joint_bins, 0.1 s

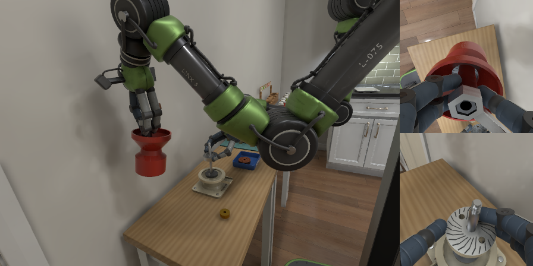R joints -17 -3 107 54 -81 41, 522 51 142, 64 51 -58, 69 -71 13, 40, tips 0 -29 145, 12 19 144, -12 37 147. L joints 14 30 111 28 -108 153, 595 300 327, 0 0 -100, 87 -49 0, 14, tips 0 18 144, 12 -14 146, -12 -13 146. Torso joints 731. Camera 314 666 462, 35 -87 -34, -94 -34 -8

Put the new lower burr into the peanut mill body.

129 128 122 129 131 122 51 128 128 128 128 128 128 128 128 128 128 128 128 128 128 128 0 128 128 128 128 128 128 128 128 128 128
